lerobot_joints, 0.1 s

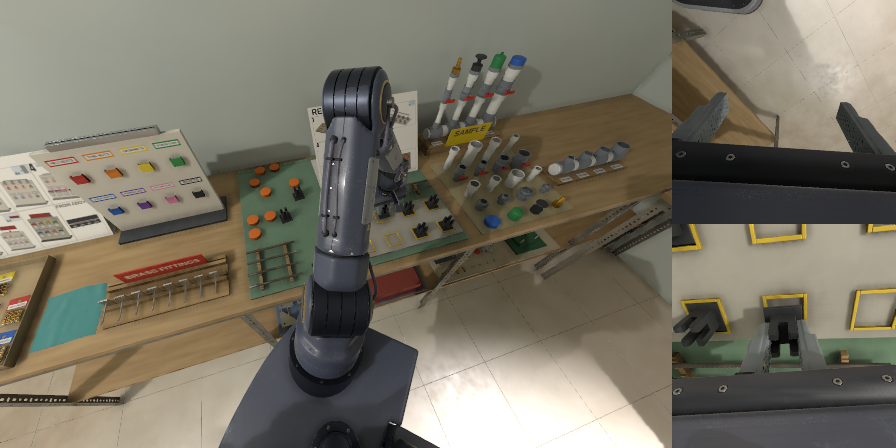R joints 63 25 -32 104 26 28 -60, 73 -634 65, -1 -14 -99, 75 65 -10, 24. L joints 15 -5 -3 113 -21 66 -11, 315 363 263, 0 0 -100, 0 100 0, 110. Torso joints 522. Base. Head -66 54. Camera 1 -67 745, 24 -53 -81, -91 -41 0
{"right_j1.pos": 62.5, "right_j2.pos": 24.8, "right_j3.pos": -32.2, "right_j4.pos": 103.8, "right_j5.pos": 25.8, "right_j6.pos": 28.4, "right_j7.pos": -59.8, "right_grip.pos": 22, "left_j1.pos": 15.2, "left_j2.pos": -4.6, "left_j3.pos": -3.2, "left_j4.pos": 113.1, "left_j5.pos": -21.0, "left_j6.pos": 66.4, "left_j7.pos": -10.8, "left_grip.pos": 100, "t1.pos": 521.8, "forward.pos": 0.0, "left.pos": 0.0, "turn_left.pos": 0.0, "pan.pos": -65.8, "tilt.pos": 54.4}

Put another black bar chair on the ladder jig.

{"right_j1.pos": 63.5, "right_j2.pos": 25.8, "right_j3.pos": -31.2, "right_j4.pos": 103.8, "right_j5.pos": 26.7, "right_j6.pos": 27.5, "right_j7.pos": -60.6, "right_grip.pos": 0, "left_j1.pos": 15.2, "left_j2.pos": -4.6, "left_j3.pos": -3.2, "left_j4.pos": 113.1, "left_j5.pos": -21.0, "left_j6.pos": 66.4, "left_j7.pos": -10.8, "left_grip.pos": 100, "t1.pos": 521.8, "forward.pos": 0.0, "left.pos": 0.1, "turn_left.pos": 0.0, "pan.pos": -65.7, "tilt.pos": 54.4}
